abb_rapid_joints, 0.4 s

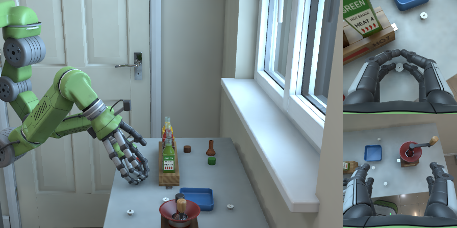R joints 2 3 64 71 54 -127 126, 639 -184 240, 60 12 -79, 20 -98 0, 126, tips 18 -74 147, 18 74 147, -18 74 147, -18 -74 147. L joints -11 -28 56 82 26 -86 113, 559 98 25, 60 -14 -79, -23 -97 0, 0, tips 18 8 144, 18 -5 143, -18 -16 146, -18 15 146. Torso joints 626. Base. Camera 1004 -1178 719, -24 92 -32, 97 26 1
T_ROB_R: MoveAbsJ [2.5,3.0,64.4,71.4,53.7,-126.8,125.5], vmax, fine, tool0;
T_ROB_R: g_MoveTo 126.1;
T_ROB_R: Set_thumb [18.4,-73.9,146.7];
T_ROB_R: Set_index [18.4,73.7,146.7];
T_ROB_R: Set_middle [-18.4,73.7,146.7];
T_ROB_R: Set_ring [-18.4,-73.7,146.7];
T_ROB_L: MoveAbsJ [-11.0,-27.5,56.2,81.6,26.5,-85.6,112.6], vmax, fine, tool0;
T_ROB_L: g_MoveTo 0.0;
T_ROB_L: Set_thumb [18.3,8.1,143.7];
T_ROB_L: Set_index [18.4,-5.4,142.9];
T_ROB_L: Set_middle [-18.4,-16.4,145.9];
T_ROB_L: Set_ring [-18.4,15.2,145.9];
Set_torso [625.8];
Set_base [0.0,0.0,0.0];

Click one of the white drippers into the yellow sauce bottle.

T_ROB_R: Set_thumb [18.4,-73.8,146.7];
T_ROB_R: Set_index [18.4,73.6,146.7];
T_ROB_R: Set_middle [-18.4,73.6,146.7];
T_ROB_R: Set_ring [-18.4,-73.6,146.7];
T_ROB_L: MoveAbsJ [-11.1,-28.0,58.8,82.2,27.9,-89.4,114.2], vmax, fine, tool0;
T_ROB_L: g_MoveTo 12.4;
T_ROB_L: Set_thumb [18.3,14.1,146.8];
T_ROB_L: Set_index [18.4,-14.4,146.9];
T_ROB_L: Set_middle [-18.4,-13.4,146.9];
T_ROB_L: Set_ring [-18.4,13.7,146.9];
